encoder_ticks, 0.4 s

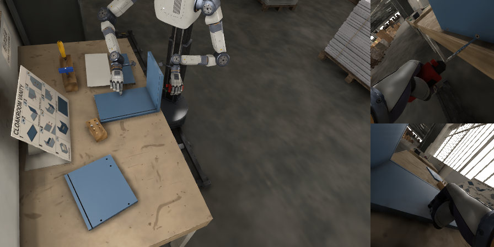R joints 44 32 -76 80 -3 -16 62, 630 -51 874, 39 27 -88, 72 50 47, 0, tips 21 44 80, 17 49 125, 6 44 74, -10 40 66, -22 39 60. L joints -1 32 -52 115 -26 -89 98, 377 186 812, 16 1 -99, -76 -64 -13, 2, tips 14 -36 121, 21 -59 123, 4 -47 121, -13 -54 122, -27 -62 109. Torso joints 812. Base. Camera 1463 598 1888, -63 -15 -76, -42 89 16
2549,2407,1188,2961,2010,1870,2753,0,21,44,80,17,49,125,6,44,74,-10,40,66,-22,39,60,2035,2407,1462,3357,1748,1034,3165,2,14,-36,121,21,-59,123,4,-47,121,-13,-54,122,-27,-62,109,812,0,0,2048

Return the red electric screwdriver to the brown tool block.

2547,2389,1172,2922,2016,1878,2750,0,22,45,81,18,43,122,6,44,74,-10,40,66,-22,39,60,2050,2391,1467,3344,1758,1027,3154,0,15,-61,111,21,-47,119,4,-47,121,-13,-54,122,-26,-60,109,811,0,0,2048
